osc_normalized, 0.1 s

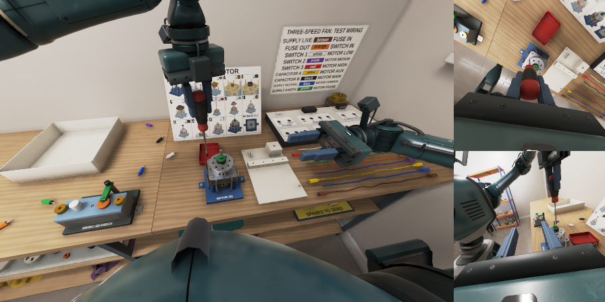R 326 -215 240, 0 100 0, 100 0 0, 48. L 436 -5 291, 0 -1 -100, 34 -94 1, 29. Base. Head -10 45. Camera 110 -13 472, 70 -12 -71, -17 -99 0

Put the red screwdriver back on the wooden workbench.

[0.000, 0.000, 0.000, 0.000, 0.000, 0.000, 0.12, -0.070, -0.005, 0.003, 0.002, 0.004, 0.323, 1.00, 0.000, 0.000, 0.000, 0.000, 0.000]
